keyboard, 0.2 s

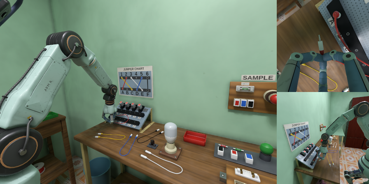R -216 364 826, -11 97 21, 99 14 -8, 0, tips 0 -6 133, 7 3 133, -5 3 133. Base. Camera 418, -1 19 98, 100 5 0

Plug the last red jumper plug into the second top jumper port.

> d2 r13 w10 i2 e13 j6 z16 thumb 0 4 -4 index -4 -2 -6 middle 5 -3 -7
